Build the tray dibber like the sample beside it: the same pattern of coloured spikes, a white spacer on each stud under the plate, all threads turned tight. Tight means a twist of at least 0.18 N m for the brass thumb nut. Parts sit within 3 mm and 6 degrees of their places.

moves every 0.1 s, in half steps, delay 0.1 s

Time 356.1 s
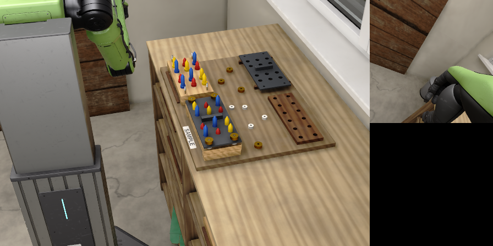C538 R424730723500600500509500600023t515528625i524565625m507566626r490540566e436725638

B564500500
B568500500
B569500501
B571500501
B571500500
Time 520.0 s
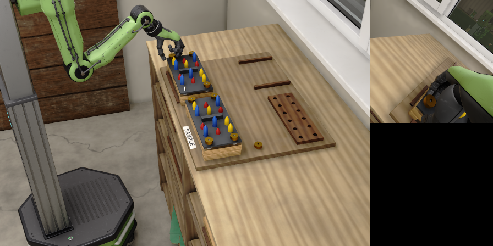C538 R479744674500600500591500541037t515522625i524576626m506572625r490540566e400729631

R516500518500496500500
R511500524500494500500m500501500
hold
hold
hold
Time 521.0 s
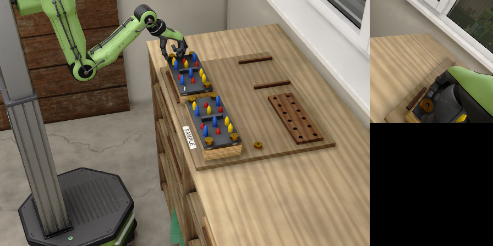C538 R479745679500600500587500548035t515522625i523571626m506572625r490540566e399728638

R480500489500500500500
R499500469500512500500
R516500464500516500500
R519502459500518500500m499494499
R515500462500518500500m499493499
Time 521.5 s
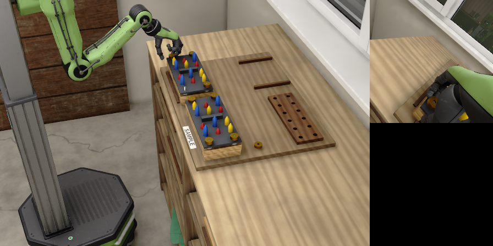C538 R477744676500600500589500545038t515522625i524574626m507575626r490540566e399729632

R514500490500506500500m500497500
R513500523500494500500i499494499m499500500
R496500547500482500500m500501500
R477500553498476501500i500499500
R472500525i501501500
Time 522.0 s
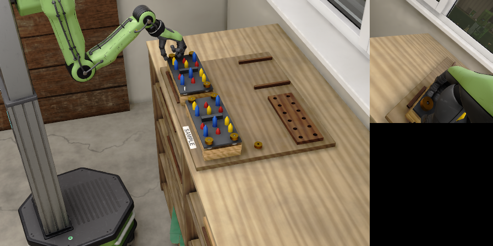C538 R478745679500600500588500548034t515522625i523571625m506571625r490540566e399728638

R480498489500500500500
R496500468500512500500
R514500464500516500500
R519502461500518500500
R516502464500518500500i499499500m499493499
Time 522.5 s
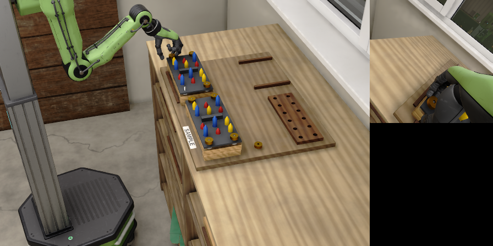C538 R478744675500600500590500544038t515522625i525575626m506573626r490540566e399729632

R514500490500506500500m500498500
R513500521500494500500i498495499
R496500547500482500500i499496499m500501500
R475500554500476500500i500499500
R472500523
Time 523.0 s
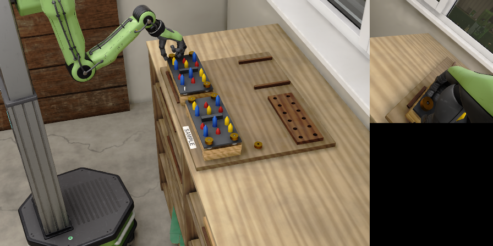C538 R478745679500600500587500548034t515522625i523571625m506571625r490540566e399728638

R479500488500500500500
R498500467500510500500
R514500464500516500500
R519502461501518502500m499494499
R516500464501518502500i500499500m500493499
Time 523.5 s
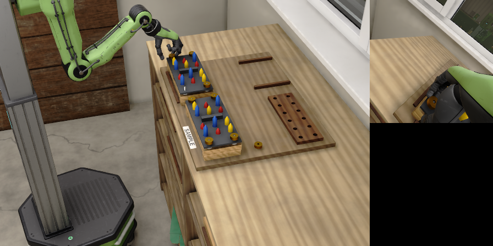C538 R478745675500600500590500544038t515522625i525575626m506573626r490540566e399729632

R515500487500506500500i499496499m500497499
R513500521500492500500i499495499m500500499
R496500547500480500500i499496499m500501500
R477500553500476500500i500499500
R472500523
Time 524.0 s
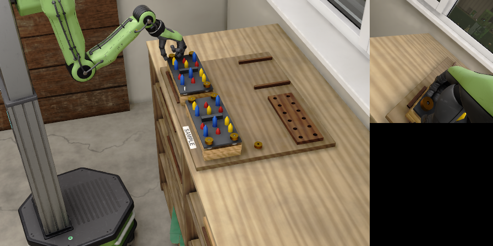C538 R478745681500600500586500551034t515522625i523571625m506571625r490540566e399728638

R479500488500502500500i500501500
R498500467500512500500
R514500464500516500500
R517502461500518500500
R516500464500518500500i500499500m499494498
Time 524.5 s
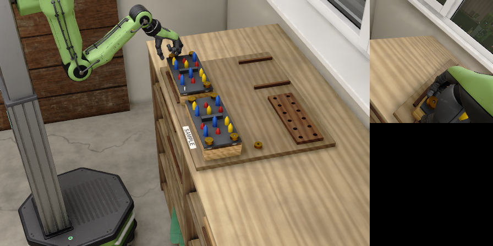C538 R477745676500600500589499545038t515522625i524574625m507575626r490540566e398729632

R515500489498506501500i499495500
R513500521498492501500i499494500m500499500
R494500548500482500500m500501501
R475500554500476500500i500499500
R472500523500486500500i500501500
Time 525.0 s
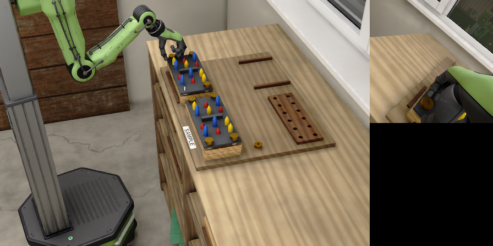C538 R478745679500600500587500549034t515522625i523570625m506571625r490540566e399728638

R481500487500500500500
R499500469500512500500
R514500464500516500500
R517502461500518500500m499494498
R516502464500518500500m500493498
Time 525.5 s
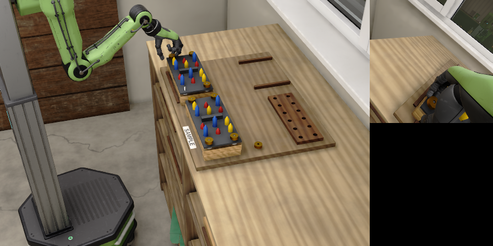C538 R478745675501600500590499544038t515522625i525576626m506573626r490540566e398729632

R515500489500506500500m500498499
R513500521500494500500i499494499
R496500547500482500500m500501501
R475500554498476501500i500499500
R472500523i500501500
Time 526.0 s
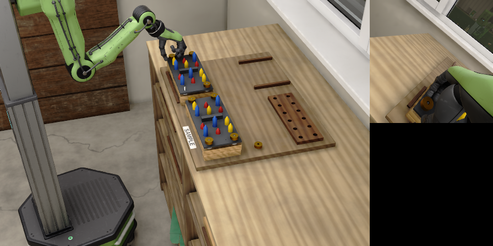C538 R478745679500600500587500549034t515522625i523571625m506571625r490540566e399728638

R481498487500500500500
R499500469500512500500
R514500464500516500500m500499499
R517502461500518500500m499494498
R514502462500518500500m499494498
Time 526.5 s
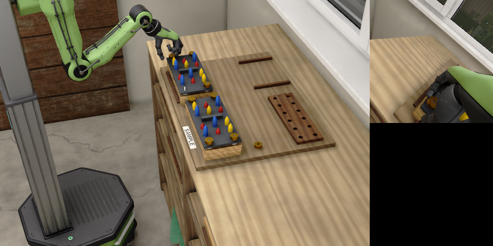C538 R478745675500600500590500544038t515522625i524576626m507573625r490540566e398729632

R515500489500508500500
R513500521500494500500i499494500m500500501
R496500547500480500500i500495500m500501501
R475500554498476501500i500499500
R472500523i500501500
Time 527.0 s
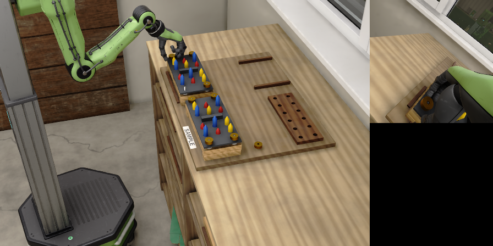C538 R478745679500600500587500549034t515522625i524570626m506572626r490540566e399728638

R479500488500500500500
R499500469500512500500
R514500464500516500500
R519502461500518500500m499494498
R516500464500518500500m499493498
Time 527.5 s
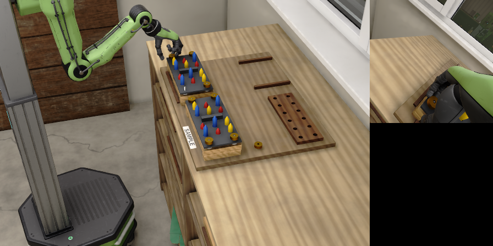C538 R478745675500600500590500544038t515522625i525576626m506573626r490540566e398729632

R515500489500506500500i499495499m500497499
R515500516500496500500i499494499m501500500
R511500524500494500500m500501500
Ri500499500
Ri500501500
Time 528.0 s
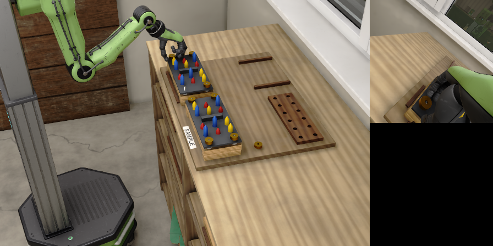C538 R481745676500600500590500543034t515522625i523570625m506571625r490540566e401728633

hold
hold
hold
R483500526500488500500
R468500545500476500500
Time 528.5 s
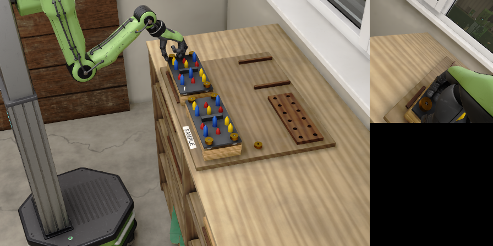C538 R480745676500600500590500544035t515522625i523572625m506571625r490540566e400729635

R470500524500486500500
R482500489500500500500
R499500469500510500500
R514500464501516502500m500499500
R517502459501518502500m500495499
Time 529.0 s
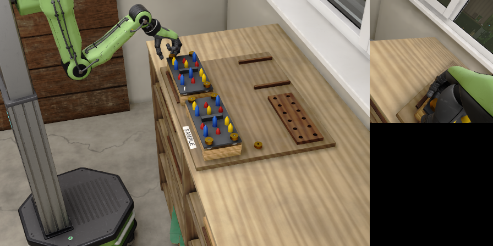C538 R476745678501600500588499548038t515522625i523572625m507577626r490540566e398729634

R515500462500518500500i500499500m500494499
R515500489500506500500i499495500
R513500523500492500500i499494500m500499500
R496500549500480500500i499495500m500501501
R477500553500476500500i500499500
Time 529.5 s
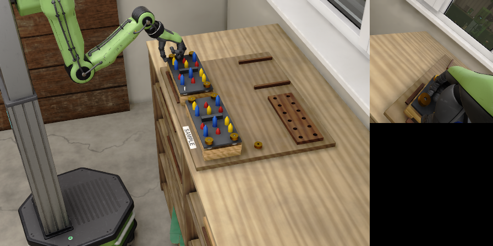C538 R479745678500600500588500547034t515522625i523571626m506571625r490540566e400729635

R472500523i500501500m500501500
R479500488500500500500
R498500467500512500500
R514500464501516502500
R517502461501518502500m499494499
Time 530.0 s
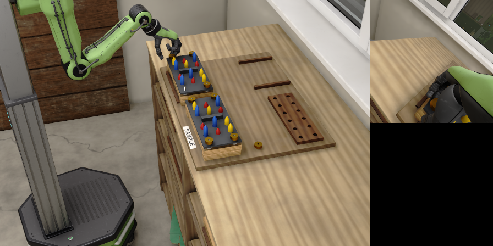C538 R476745677500600500589500546038t515522625i524573626m507577626r490540566e398729634

R516500464500518500500m499493499
R515500487500506500500i499495499
R513500521500492500500i499494499m500499500
R496500547500480500500i500495499m500501500
R477500553500476500500i500498500
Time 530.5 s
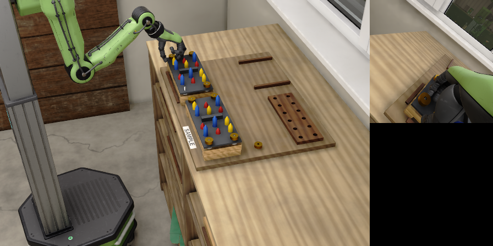C538 R479745678500600500589500546034t515522625i524571625m506571625r490540566e400729635

R472500525i500501500
R479500488500500500500
R498500467500510500500
R514500464500516500500
R517502461501518502500
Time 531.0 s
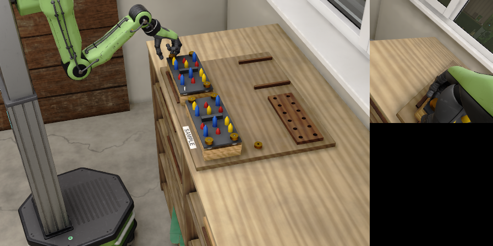C538 R476745678501600500588499548038t515522625i524572625m507577626r490540566e398729634

R515500462500518500500m499493499
R515500489500506500500m500497500
R513500521500494500500i499494500m500500499
R496500547500482500500i499495500m500501500
R477500553500476500500i500499500
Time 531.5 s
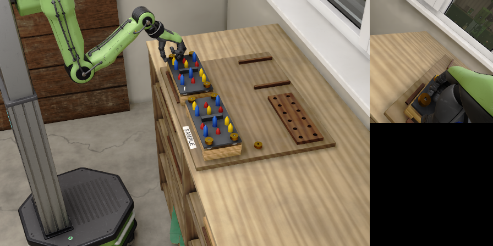C538 R480745676500600500590500544034t515522625i524571626m506571625r490540566e400729635

R472500525
R479500488500500500500
R498500467500510500500i500501500
R514500464500516500500
R519502461501518502500
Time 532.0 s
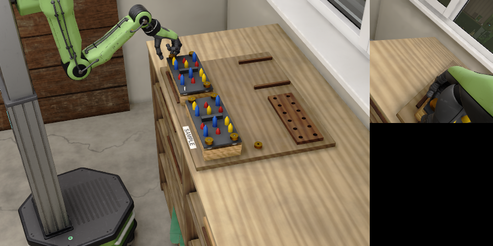C538 R476745678501600500588499548038t515522625i524571625m507578627r490540566e397729634

R515500462501518502500m500493498
R515500487500506500500m500498499
R512500519500494500500i499494499
R496500547500482500500
R477500553498476501500m500501501
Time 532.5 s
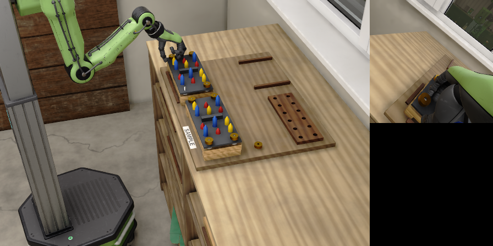C538 R479745677500600500589500546034t515522625i523571625m506571625r490540566e400729635

R472500525i500501500
R479498488500500500500
R498500467502512499500
R514500464500516500500m500498499
R519502461500518500500m499494498
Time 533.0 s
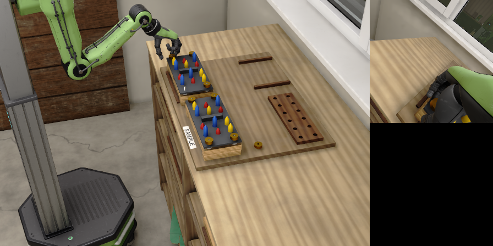C538 R476745677500600500589500546038t515522625i524573625m507577627r490540566e398729634

R516502464500518500500m499493498
R515500487500506500500i499495500
R515500516498496501500i499494500m500500501
R511500524500494500500
Ri500499500m500501500
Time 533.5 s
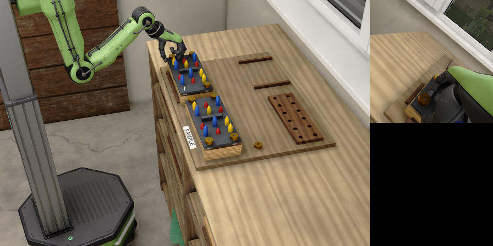C538 R480745675500600500590500543034t515522625i523571626m506571625r490540566e401729633

Ri500501500
hold
hold
hold
R495500510493486498500
